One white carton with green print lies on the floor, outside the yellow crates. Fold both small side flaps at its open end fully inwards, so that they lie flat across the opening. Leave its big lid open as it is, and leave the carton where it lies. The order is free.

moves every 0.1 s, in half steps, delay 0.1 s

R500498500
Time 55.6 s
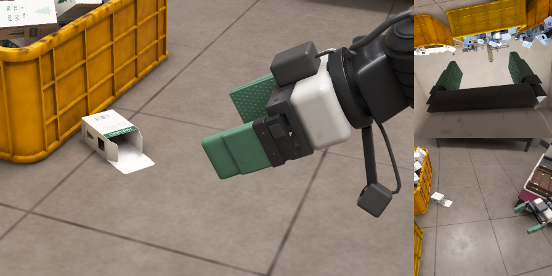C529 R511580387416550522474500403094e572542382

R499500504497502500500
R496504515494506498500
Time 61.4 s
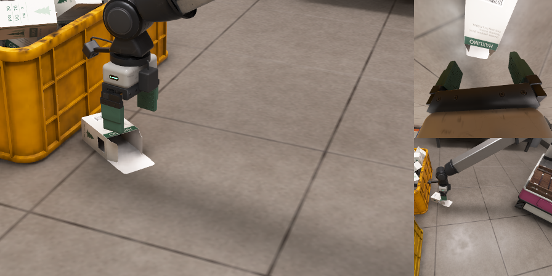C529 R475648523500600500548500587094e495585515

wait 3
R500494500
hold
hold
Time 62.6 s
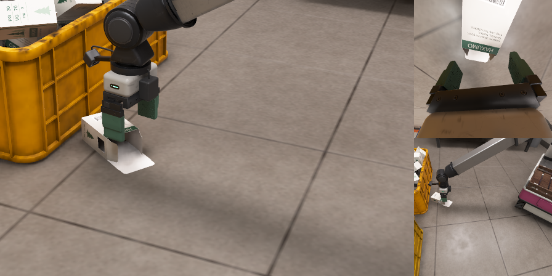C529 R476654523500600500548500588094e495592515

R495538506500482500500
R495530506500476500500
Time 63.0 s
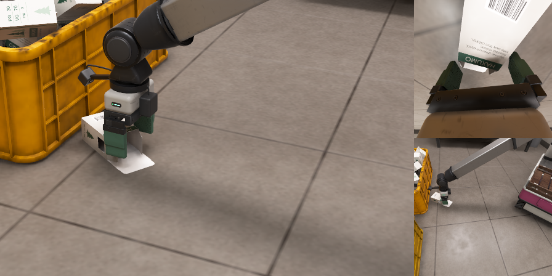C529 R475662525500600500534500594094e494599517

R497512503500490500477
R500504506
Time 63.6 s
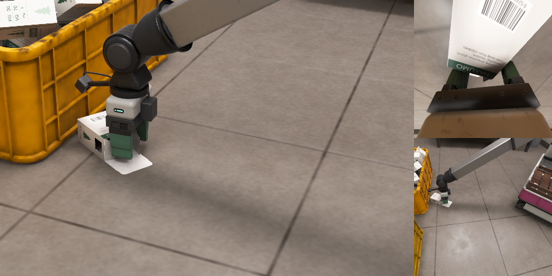C529 R475664527500600500529500596058e494601519

R502496507500500500500
hold
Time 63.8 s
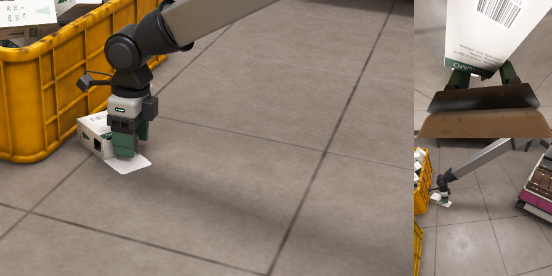C529 R475664527500600500529500596058e494601519

R502496501500500500494
hold
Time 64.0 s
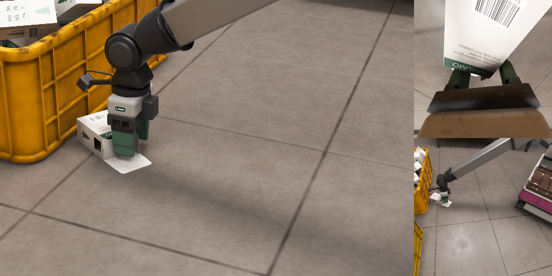C529 R475664528500600500529500596052e494601520

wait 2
R498498499500500500540
R498498499500500500540
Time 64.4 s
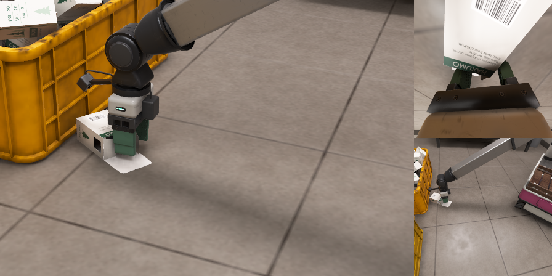C529 R475664528500600500529500596052e494601519

R500496500500500500540
R500496500500500500538
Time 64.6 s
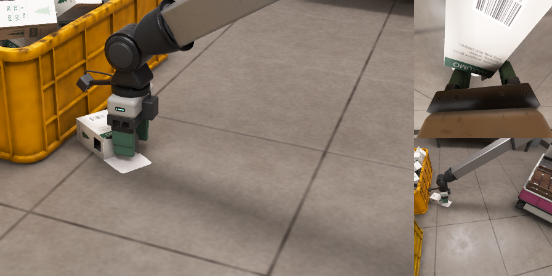C529 R475664527500600500529500596072e494601519

hold
hold
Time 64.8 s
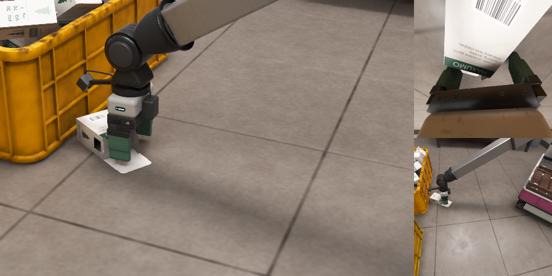C529 R475664527500600500529501596094e494601520

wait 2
R500498497500508500500
R499498492500516500500
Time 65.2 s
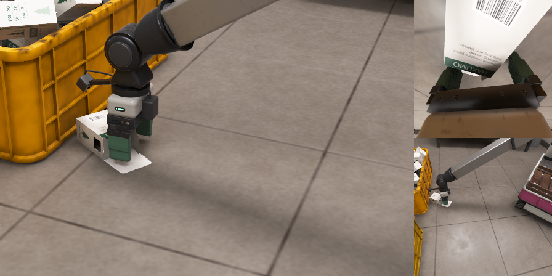C529 R475664527500600500530501596094e494601519

R499496489500526500500
R498496487501534498500
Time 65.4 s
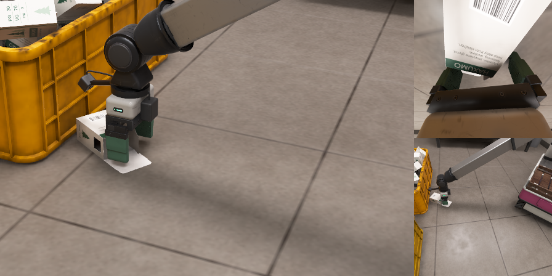C529 R475664526500600499537501593094e494601519

R495496488501538498500
R495498488500540500500
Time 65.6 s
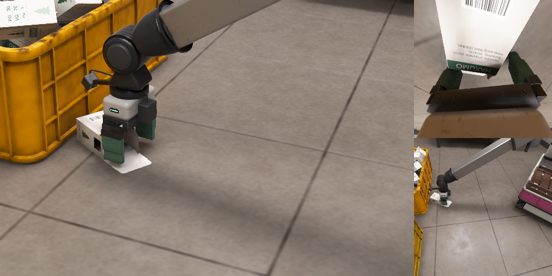C529 R474664525500600500549500587094e494601517

R495498490500540500500
R495498490500538500500
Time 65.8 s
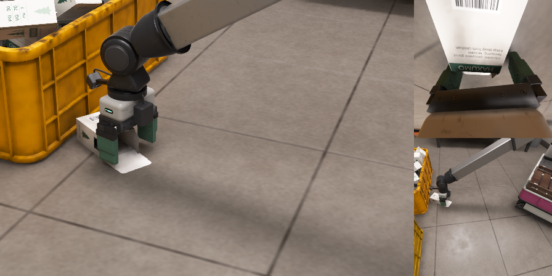C529 R474664524500600500561500579094e493601516

R495496493502538501500
R494496495502538501500
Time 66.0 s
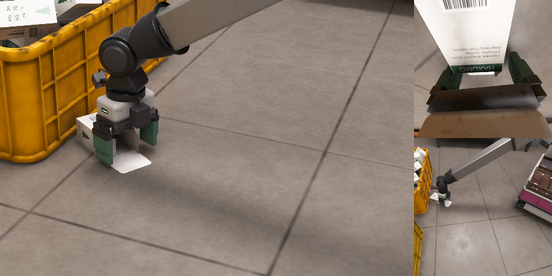C529 R473664523500600500574500567094e492601515

R494498495500538500500
R493498496500538500500
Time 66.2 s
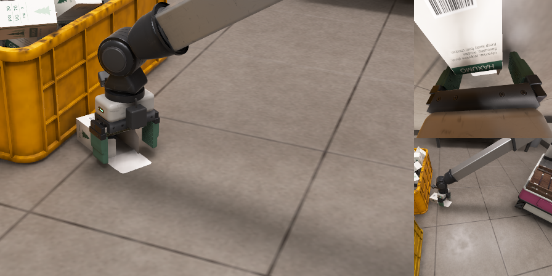C529 R472664522500600500581500559094e492601515

R493498496500538500500
R491496498500538500500
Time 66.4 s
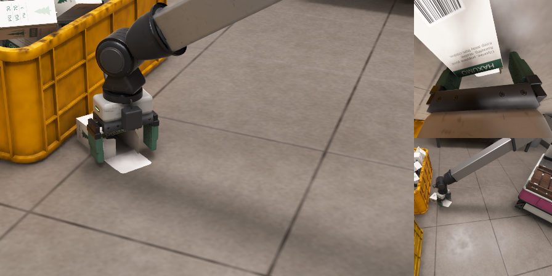C529 R472664522500600500588500547094e491601514

R493496499500538500500
R494496500500536500500
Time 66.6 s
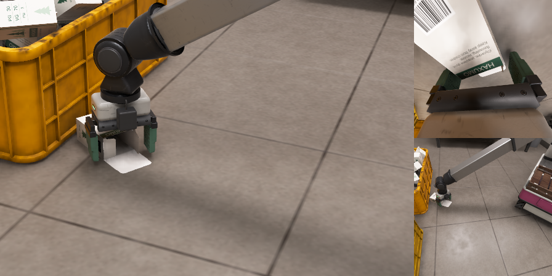C529 R471664522500600500594500534094e491601514

R494498500500534500500
R492498501500530500500
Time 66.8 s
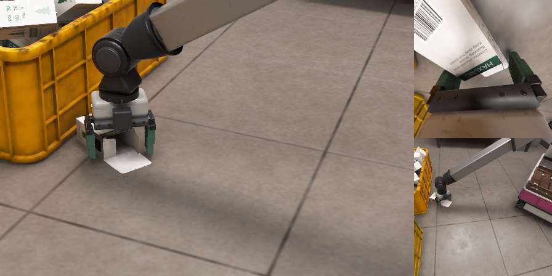C529 R470664522500600500598500521094e490601514

R492498501500522500500
R493496502500514500477
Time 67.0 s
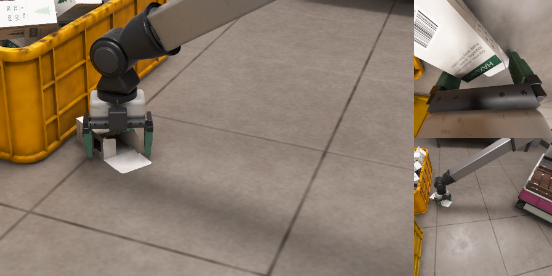C529 R469664522500600500599500511094e489601514

R494496500502508501500
R493498499502502501470
